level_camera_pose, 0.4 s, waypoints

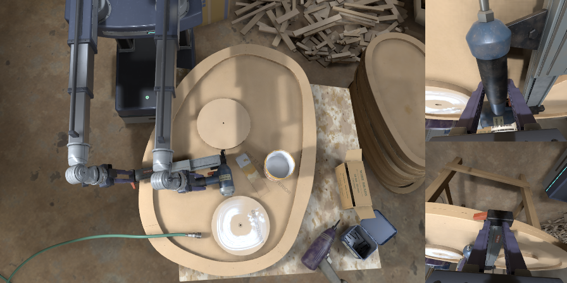R -334 1371 253, 55 83 11, -21 0 98, 21. L -44 1372 231, 54 83 11, -17 -2 98, 38. Camera 1432, 0 96 28, 100 0 0
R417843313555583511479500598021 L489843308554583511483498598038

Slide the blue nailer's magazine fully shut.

R416841313 L489841308555583511483498598000
